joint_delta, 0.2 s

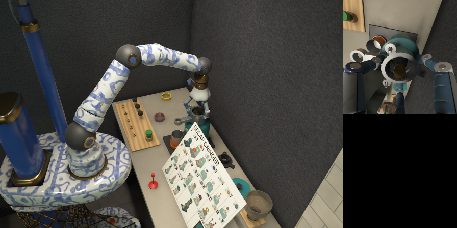R joints -46 43 -29 77 20 66 18, 546 258 1008, 1 -2 -100, 100 -5 1, 73, tips 0 -45 146, 39 22 146, -38 22 146. Torso joints 577. Base. Camera 330 -798 1957, 6 74 -67, 100 -6 2

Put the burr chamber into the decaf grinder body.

R501504502502501495500485t500523494i472483491m528484490 B500500500
